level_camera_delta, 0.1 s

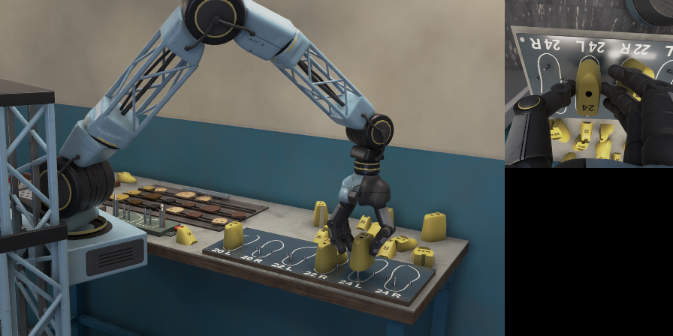R 275 498 1375, 1 100 0, -86 0 52, 31, tips 0 -29 176, 30 38 178, 0 26 179, -30 38 178. Base. Camera 594, 1 23 97, 100 -3 0

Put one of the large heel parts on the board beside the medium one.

R499507499501500499485t500506499i500500500m500488496r500500501 B500500500
